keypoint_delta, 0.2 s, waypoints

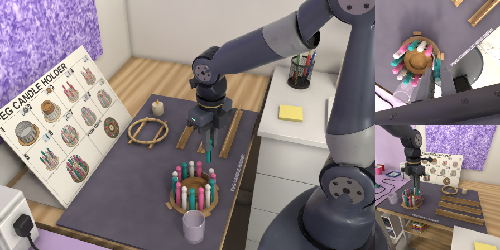R 52 609 727, 0 100 1, 73 -1 68, 13. Base. Camera 1567, 0 60 80, 100 1 0

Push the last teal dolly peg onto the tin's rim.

R496522492504499500494500497 B500500500
